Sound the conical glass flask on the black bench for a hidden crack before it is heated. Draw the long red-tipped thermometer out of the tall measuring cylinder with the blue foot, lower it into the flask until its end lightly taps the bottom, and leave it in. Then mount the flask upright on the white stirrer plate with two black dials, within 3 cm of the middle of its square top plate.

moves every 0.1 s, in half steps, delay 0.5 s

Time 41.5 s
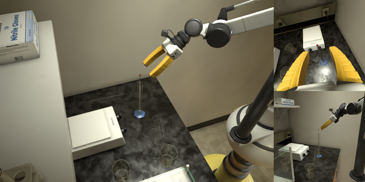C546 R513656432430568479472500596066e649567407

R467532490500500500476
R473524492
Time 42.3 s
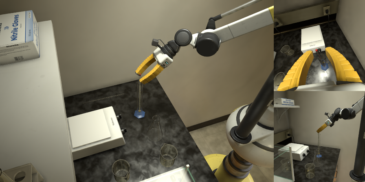C546 R503666429430568479471500596040e637569411

hold
hold
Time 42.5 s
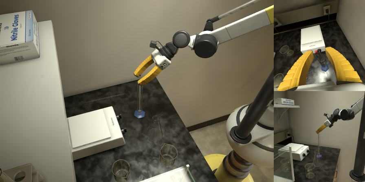C546 R501667429430568479471500596040e635569411

hold
hold
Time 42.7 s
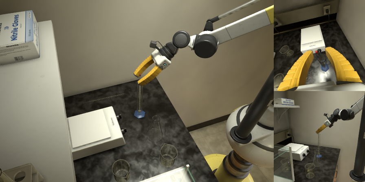C546 R502667429430568479471500596040e634569411

hold
hold
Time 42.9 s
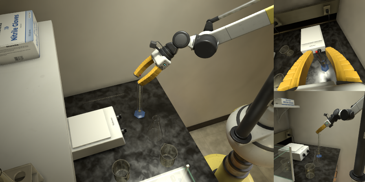C546 R501667429430568479471500596039e634569411

R499484502
R499464502
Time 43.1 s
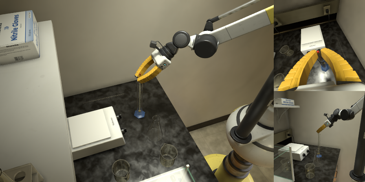C546 R501667429430568479471500596009e634569411

R499434504
R499412504
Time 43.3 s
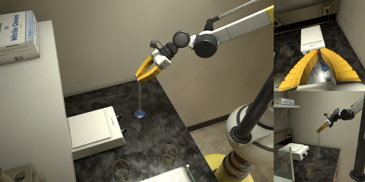C546 R502667429430568479471500596007e635569411

R499396504
R499392502
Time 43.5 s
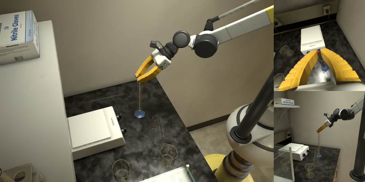C546 R502667429430568479471500596007e635569411

R500386500
R500386500
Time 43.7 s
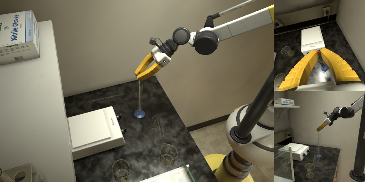C546 R501660429430568479471500596007e638568410

R498388499
R497390500
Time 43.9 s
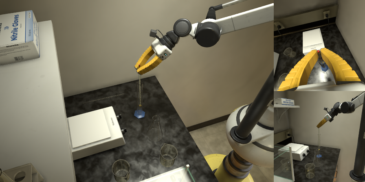C546 R501652430430569479471500596007e641568409

R497388500499500502500
R501390498
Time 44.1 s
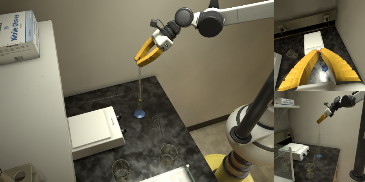C546 R501638430431569479471500596007e647567407

R503394490499498502500
R509412475499494502500
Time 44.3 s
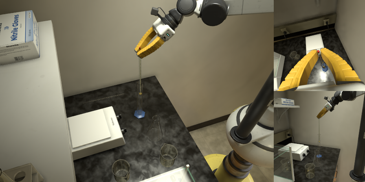C546 R501626430430569479471500596007e650567406

R519470452500488500500
R527532432501482498500
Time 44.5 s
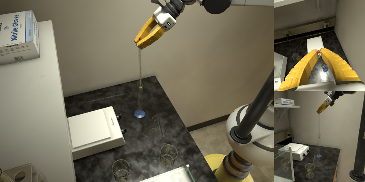C546 R501618430431569479471500596007e651567406

R532570422501480498500
R532578422501480496500
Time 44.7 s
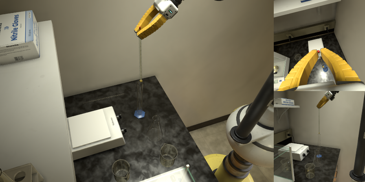C546 R502606429431569479471500596007e651567405

R532576426501480496500
R532578426501480496500
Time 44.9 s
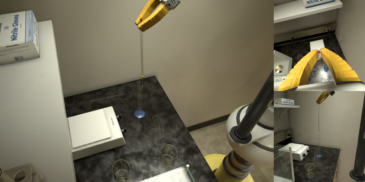C546 R503598426432569477469500595007e651567405

R532574429501480496500
R529566436502482494500
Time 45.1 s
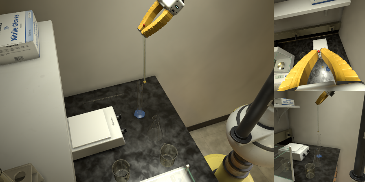C546 R507606417434569472461499592007e657566403

R523552450501486496500
R516536467501490496500
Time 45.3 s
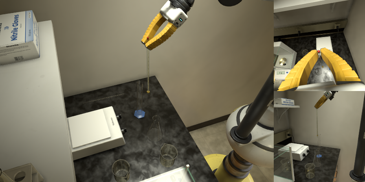C546 R509612411435570469457499590007e658567403

R508516483
hold
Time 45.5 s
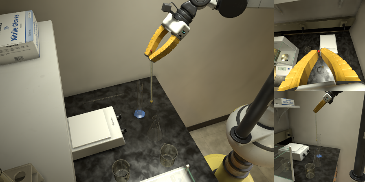C546 R513620403438571466451499587007e661567403

hold
hold
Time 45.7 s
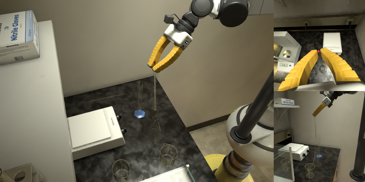C546 R515627397441572463446499584007e662567403

R497512508
R493530515
